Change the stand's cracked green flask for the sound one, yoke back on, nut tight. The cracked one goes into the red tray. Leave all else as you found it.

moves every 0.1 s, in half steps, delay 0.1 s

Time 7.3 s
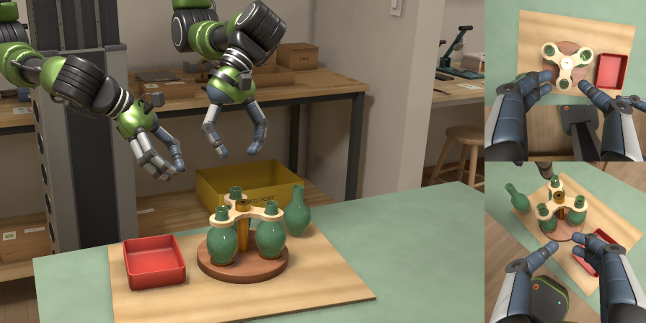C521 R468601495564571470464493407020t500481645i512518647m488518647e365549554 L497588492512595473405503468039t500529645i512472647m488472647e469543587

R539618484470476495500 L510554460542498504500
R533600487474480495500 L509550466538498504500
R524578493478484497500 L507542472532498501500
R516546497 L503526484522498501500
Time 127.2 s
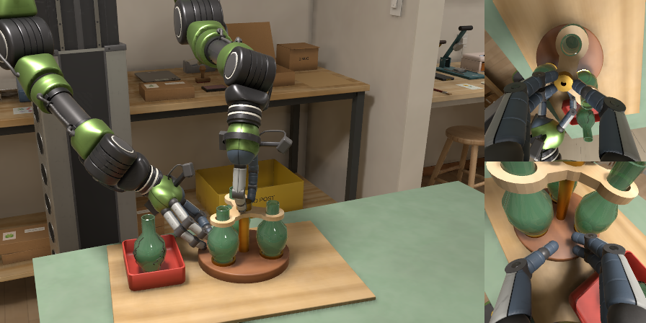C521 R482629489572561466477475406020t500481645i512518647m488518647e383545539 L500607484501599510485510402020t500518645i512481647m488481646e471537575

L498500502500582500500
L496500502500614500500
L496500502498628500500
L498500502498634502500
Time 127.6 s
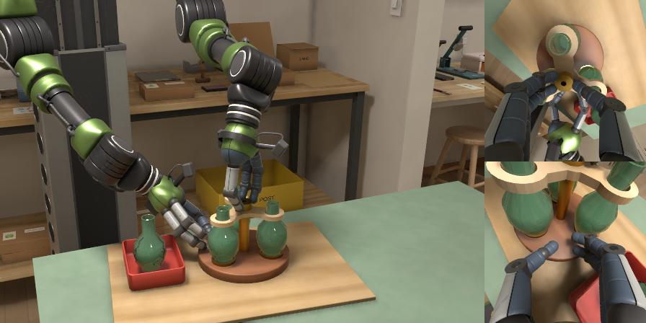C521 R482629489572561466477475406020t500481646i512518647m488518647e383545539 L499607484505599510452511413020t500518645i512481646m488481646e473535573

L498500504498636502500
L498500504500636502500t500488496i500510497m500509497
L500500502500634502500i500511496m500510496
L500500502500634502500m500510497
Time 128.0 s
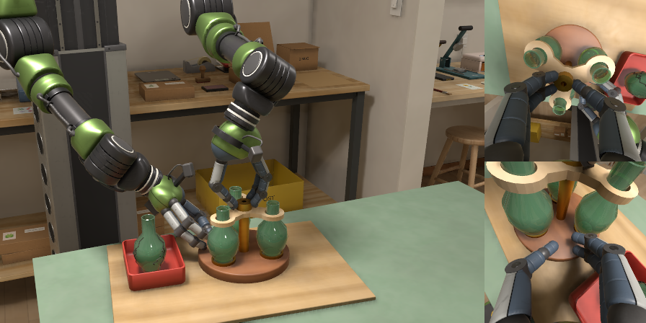C521 R482629489572561466477475406020t500481646i512518647m488518647e383545539 L499607484511599502403511479020t500518645i512481646m488481646e478528563

L500498502500634502500t500487496
L500498502500634500500
L500498502500636500500
L502498502500636500500
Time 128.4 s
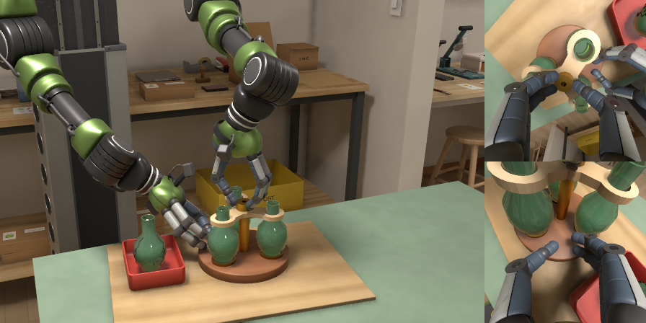C521 R482629489572561466477475406020t500481645i512518647m488518647e383545539 L499607485509599495410510543020t500518645i512482646m488481646e480521555

L502498502500636500500
L502498500500636498500
L502500500500636498500
L502498500500636498500
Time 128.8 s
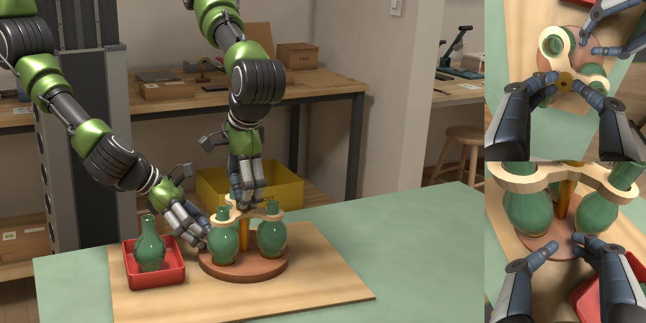C521 R482629489572561466477475406020t500481645i512518647m488518647e383545539 L500607485502599489465511593020t500518645i512482646m488481646e478515549

L502500500500634498500
L502500498500634498500
Rt500493502 L500498498498636498500
L500498498498636498500
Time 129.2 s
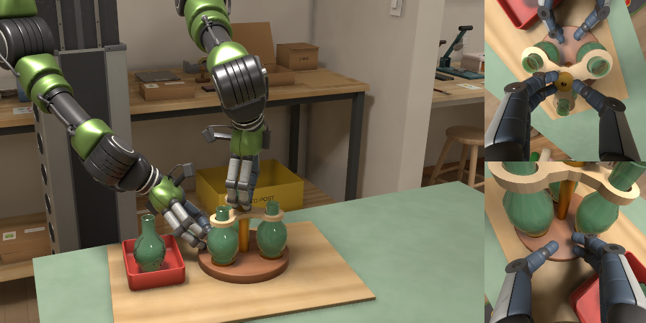C521 R482629488572561466477475406020t500481645i512518647m488518647e383545539 L500607485494599490538511592020t500518645i512482646m488481646e474520552

L500500498498636498500
L500500500498636496500
L500500500498636498500
L500500500496636498500
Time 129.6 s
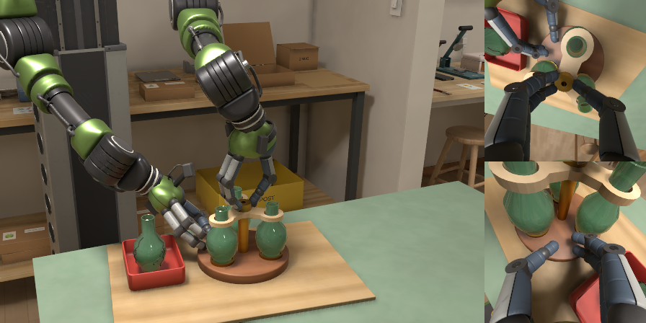C521 R482629488572561466477475406020t500481645i512518647m488518647e383545539 L500607484488599496591512540020t500518645i512482646m488481646e469528560

L500500498496630498500
L500500500496594496500
L500498500496554496500
L500500500498522498500
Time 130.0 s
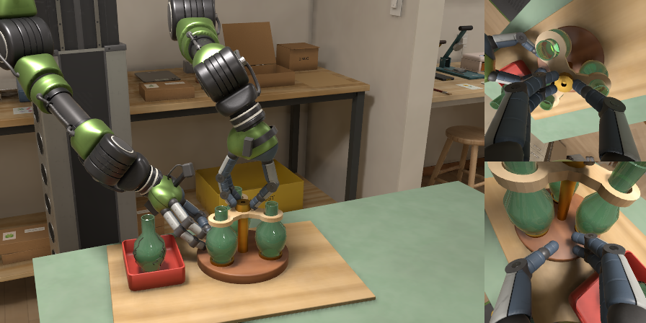C521 R482629489572561466477475406020t500481645i512518647m488518647e383545539 L500607484489599504595512471020t500519645i512483646m488481646e468535569

Rt500492502 L500500498i500508498
hold
hold
hold
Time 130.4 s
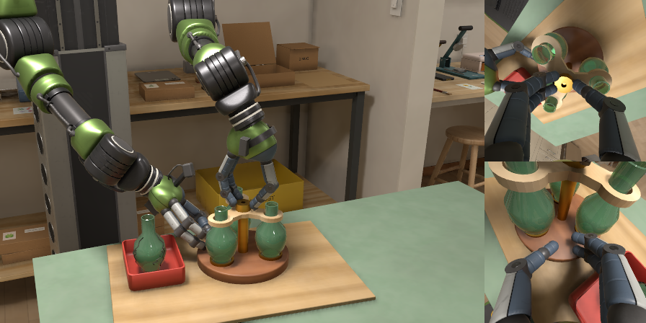C521 R482629488572561466477475406020t500481645i512518647m488518647e383545539 L500607484490599505592511463020t500519645i512483646m488481646e467535570

hold
Rt500493502
L498498502t500493498i500504499m500505499
L498496502t500499500i500500501m500501500
R494504506 L498488502t500501500i500498500m500499500
R492494506 L498478502t500502500i500497500m500497500
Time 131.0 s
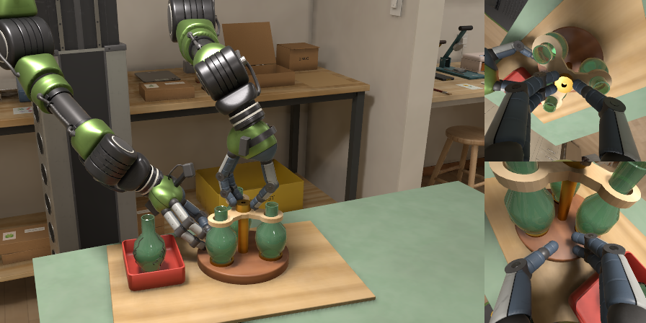C521 R482629488572561466477475406020t500481645i512518647m488518647e383545539 L500607484490599504592511463021t500520646i512483646m488481647e467535571

R483482513500502504500 L500462500t500499499i500499499m500500499
R467470523500504502500 L500448502t500501500i500498500m500498500
R453452530504510502500t500489500i500509500m500508500 L503444516494496498500t500510500i500490500m500490500
R443436536512514502500t500488499i500517500m500517500 L512446543486490491500t500518500i500482500m500482500
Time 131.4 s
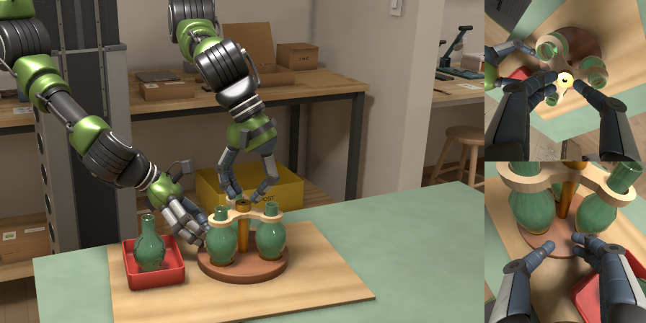C521 R480627490571562466476475406026t500475647i512518647m488518647e379546542 L501602484490599504592511462024t500521645i512481646m488479646e467536572

R441422536520520505500t500488498i500519500m500519500 L519456567478484487500i500484500m500485500
R443414534526522507500 L527468583473480483500
R447412530530524507500 L528480589469478481500t500504500i500495500
R449412528530524507500 L530488591469478481500
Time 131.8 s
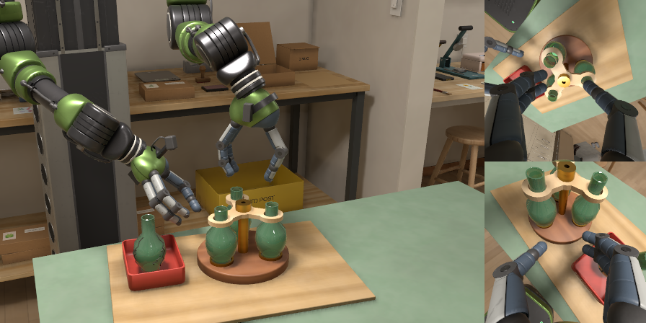C521 R471616495566567465468483407057t500462646i512535647m488536647e367548553 L503594492496600494595502469057t500538645i512464646m488463646e464542584

R455422524528522507500m500501500 L530490591469476481500
R463436521524520505500 L530490589467476481500
R473454515518514503500 L528490589467476481500
R484472509 L528490591469478481500
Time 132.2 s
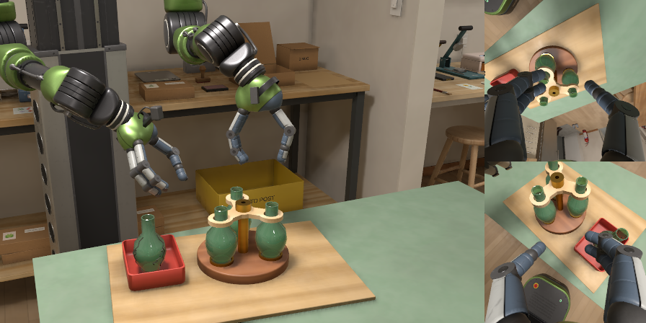C521 R463603499559575468457496410060t500461645i512538647m488538647e360549559 L509592506509597476598487482060t500539646i512462646m488462646e459548604

L527490585471480481500
L523492573475482483500
L516494553480486487500
L509496530
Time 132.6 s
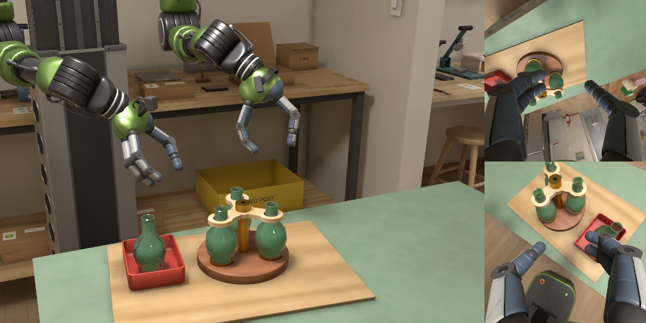C521 R461599500557576470453500411060t500461645i512538647m488538647e358548560 L514591520522590462597475497060t500539646i512462646m488462646e453548622

L503498514
L502500506498498498500
L500500504
hold
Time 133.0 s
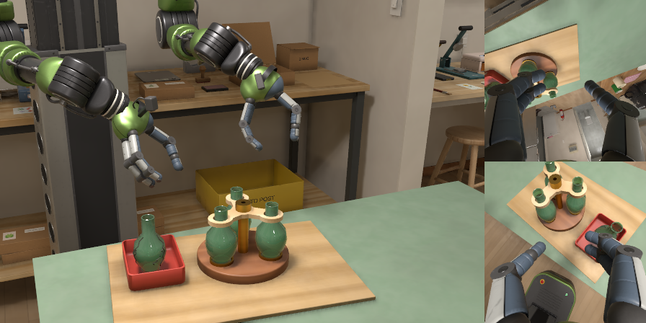C521 R461599500557576470453500411060t500461645i512538647m488538647e358548560 L515590523526587458596472502060t500539646i512462646m488462646e451548626

hold
hold
hold
hold
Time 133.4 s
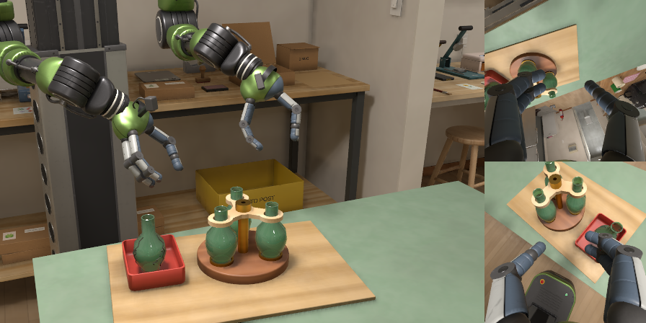C521 R461599500557576470454500411060t500461645i512538647m488538647e358548560 L515590523527587458596472503060t500539646i512462646m488462646e451548627

hold
hold
hold
hold
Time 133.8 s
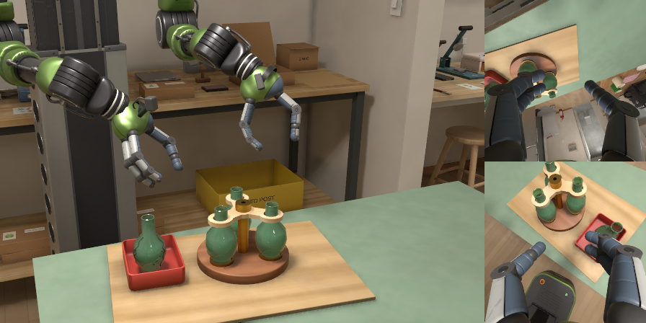C521 R461600500557576470454500411060t500461645i512538647m488538647e358548560 L515590523527587458596472503060t500539646i512462646m488462646e451548627

done
